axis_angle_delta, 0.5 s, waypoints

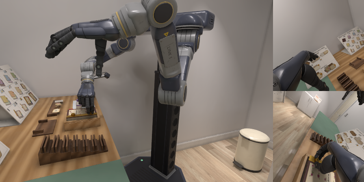R 429 -85 79, 6 9 -99, 55 83 11, 8, tips 12 35 123, 24 57 124, 6 60 125, -10 42 57, -22 41 51. L 599 177 338, 20 -45 -87, -73 52 -44, 96, tips 15 12 123, 21 -106 124, 4 -106 125, -13 -107 122, -28 -104 102. Base. Camera 781 568 371, -69 -67 -25, -70 71 2

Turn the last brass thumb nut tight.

right position: 0.0 0.0 0.0; rotation: 0.01 0.01 -1.00 18.4; gripper: 0.0; thumb: 0.9 2.3 -0.9; index: -0.2 -1.0 -0.4; middle: -0.1 -1.5 -0.7; ring: -0.1 0.1 -0.1; little: 0.1 -0.1 0.1
left position: 0.0 0.0 0.0
base: 0.0 0.0 0.0
